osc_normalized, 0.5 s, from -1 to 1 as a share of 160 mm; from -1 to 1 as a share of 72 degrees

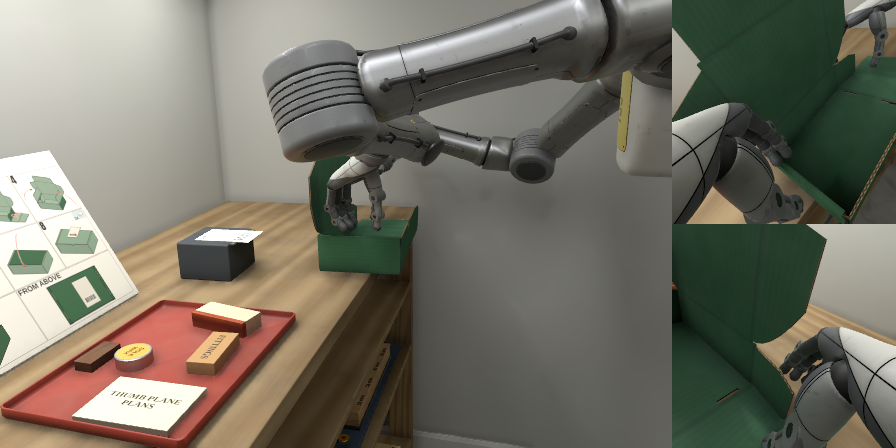R 702 -253 891, -15 41 -90, 78 60 15, 73, tips 12 8 134, 25 96 135, 6 97 135, -11 97 131. L 550 35 957, -10 -18 -98, -97 24 6, 44, tips 14 -22 134, 24 -84 137, 7 -81 135, -11 -81 132. Base. Camera 126 950 1226, 45 -85 -26, -89 -46 -4

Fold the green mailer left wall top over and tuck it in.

[-0.001, 0.001, 0.002, -0.002, 0.001, -0.001, -0.27, 0.000, 0.005, -0.001, 0.000, -0.022, 0.000, 0.000, -0.019, 0.000, 0.000, -0.018, 0.000, 0.091, 0.007, -0.016, 0.043, -0.085, -0.489, 0.17, 0.000, 0.000, 0.000, 0.003, 0.010, -0.003, -0.006, 0.001, 0.000, 0.000, 0.000, 0.000, 0.000, 0.000, 0.000]
